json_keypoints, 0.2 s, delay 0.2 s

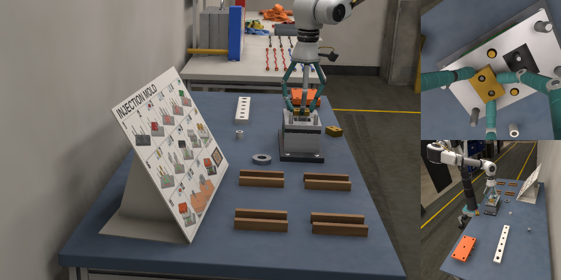R 501 -408 110, 1 -2 -100, 87 50 0, 38, tips 0 -31 199, 12 8 198, -27 16 199. Base. Camera 625 1095 532, 9 -94 -33, -100 -10 1
{"arm": {"points": [499.6, -406.3, 230.3, 475.9, -422.8, 110.3, 526.2, -394.0, 110.4], "thumb": [0.0, -30.8, 198.7], "index": [12.4, 7.7, 198.4], "middle": [-26.5, 15.7, 199.1]}, "base": [0.0, 0.0, 0.000]}

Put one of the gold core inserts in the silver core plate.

{"arm": {"points": [503.5, -409.1, 226.9, 484.2, -420.1, 107.0, 521.8, -398.5, 106.8], "thumb": [0.0, -17.8, 195.7], "index": [-1.8, -1.0, 192.6], "middle": [-9.9, 3.3, 194.0]}, "base": [0.0, -0.1, 0.000]}
